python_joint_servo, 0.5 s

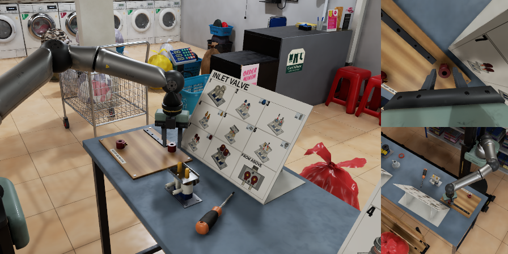R joints 51 69 -69 81 65 75 95, 64 -610 28, 0 0 -100, -63 -77 0, 41. Torso joints 514. Base. Camera -825 -73 582, 74 -51 -43, -56 -83 3
arm.servo_j([0.896, 1.201, -1.212, 1.411, 1.129, 1.305, 1.651])
arm.gripper.move(0.041)
torso.move(0.514)
base.move(0.000, 0.000, 0.000)

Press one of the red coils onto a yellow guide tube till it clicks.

arm.servo_j([0.898, 1.209, -1.205, 1.412, 1.135, 1.296, 1.658])
arm.gripper.move(0.001)
